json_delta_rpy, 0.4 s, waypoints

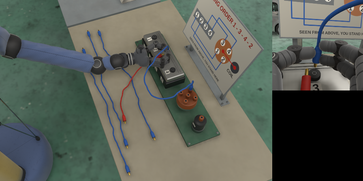R 317 -1046 149, 25 -97 1, -97 -25 0, 6, tips 0 -15 158, 15 12 160, -15 14 160. Base. Camera -581 -921 1251, 52 2 -85, 3 -100 -1

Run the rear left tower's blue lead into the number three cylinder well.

{"arm": {"position": {"x": 1.9, "y": 7.1, "z": -10.9}, "rotation": {"roll": -1.8, "pitch": 4.9, "yaw": -0.1}, "grip": 0.00, "thumb": {"thumb_x": 0.0, "thumb_y": 12.8, "thumb_z": -7.3}, "index": {"index_x": 0.0, "index_y": -10.0, "index_z": -5.2}, "middle": {"middle_x": 0.0, "middle_y": -12.0, "middle_z": -6.1}}, "base": {"forward": 0.0, "left": 0.1, "turn_left": 0.0}}
